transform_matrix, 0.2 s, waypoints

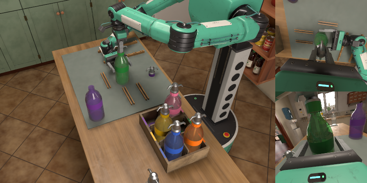R 603 -80 113, -6 100 0, 100 6 0, 96. L 605 -80 243, 1 0 -100, -8 -100 0, 27. Base. Camera 979 984 1055, -28 -64 -71, -91 42 -2
right matrix: 0.001 0.998 -0.061 0.603 -0.002 0.061 0.998 -0.080 1.000 -0.001 0.002 0.113; gripper: 0.096
left matrix: 0.997 -0.080 0.007 0.605 -0.080 -0.997 -0.003 -0.080 0.007 0.002 -1.000 0.243; gripper: 0.027
base: 0.000 0.000 0.000

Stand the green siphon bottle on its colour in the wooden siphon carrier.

right matrix: 0.001 0.998 -0.062 0.603 -0.002 0.062 0.998 -0.088 1.000 -0.001 0.002 0.115
left matrix: 0.997 -0.080 0.004 0.603 -0.080 -0.997 0.000 -0.078 0.004 0.000 -1.000 0.262; gripper: 0.000
